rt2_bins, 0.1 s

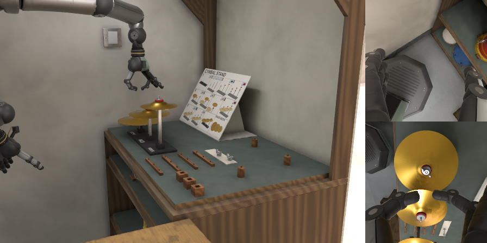R 673 -257 1019, 0 -1 -100, 95 -30 0, 19, tips 0 -19 129, 23 102 130, 0 17 131, -23 102 130. L 208 -81 773, 53 15 -83, 37 -93 6, 126, tips 0 76 145, 23 -74 147, 0 -74 147, -23 -74 147. Base. Camera -429 -1336 1254, 77 59 -24, 61 -80 -1

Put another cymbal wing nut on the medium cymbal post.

0 128 130 129 127 128 128 217 128 128 128 128 128 128 128 128 128 128 128 128 128 129 128 127 128 128 0 128 128 128 128 128 128 128 128 128 128 128 128 132 120 126
